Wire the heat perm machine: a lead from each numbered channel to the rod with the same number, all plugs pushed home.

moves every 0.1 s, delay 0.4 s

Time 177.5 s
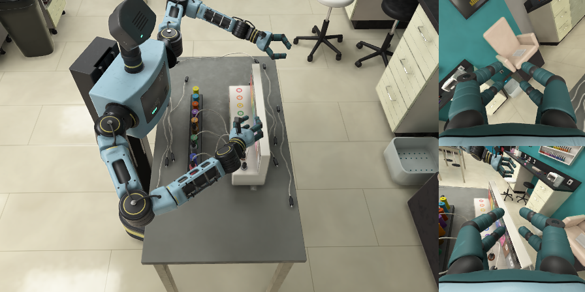C554 R525743447540527587591473467023t518481631i519520631m481520631r481480631e437733360 L570753558589518457455556431028t518522631i519478631m481478631r481522631e449725602

R523502484491500502500 L507514480512493512500
R525506482489500503500 L508521480514492515500
R525510482489500503500 L506527480515492517500
R524513482488500503500 L505531482515493519500
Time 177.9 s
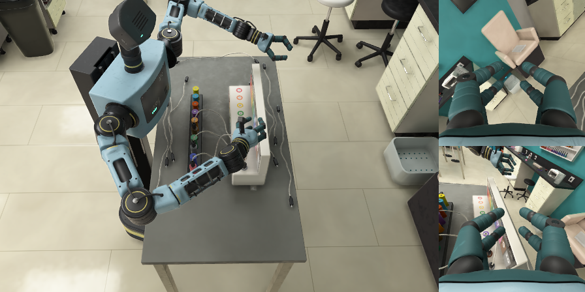C554 R529742445539532586591473468023t518481631i519520631m481520631r481480631e439732361 L571754555589524461455558432030t518523631i519477631m481477631r481523631e451724602

R522517482489500503500 L503533486515494519500
R521518482489501503500e518491512 L501534488514496520500
R519519484490501502500 L499534490514498521500
R517518485490501502500 L497534492513500522500
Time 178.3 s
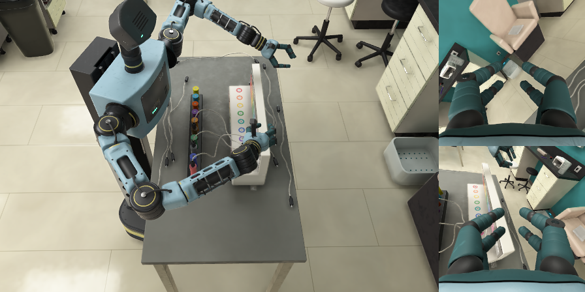C554 R537745439538543582592473472023t518481631i519520631m481520631r481480631e445729364 L574762549586544474451560437030t518523631i519477631m481477631r481523631e460722601

R515518486490500502500 L495533493512503522500
R514518486491501502500 L494532494511504522500
R513518486492501501500 L494530495510505523500
R512517487492501501500 L494529495509506523500
